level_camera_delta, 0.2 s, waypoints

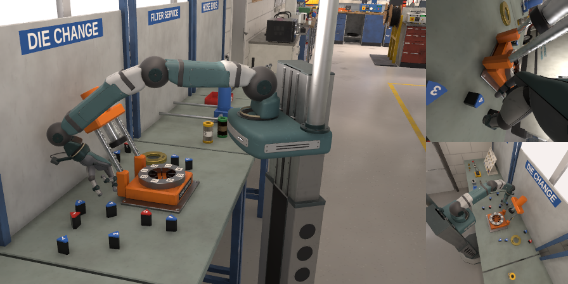R -333 659 1273, 37 82 -43, 62 13 77, 29, tips 15 17 124, 15 77 125, 7 44 74. Base. Camera 754, 1 35 94, 100 -3 0

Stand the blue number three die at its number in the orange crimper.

R430507504482488560510t500494500i499506500m500500499 B500500500
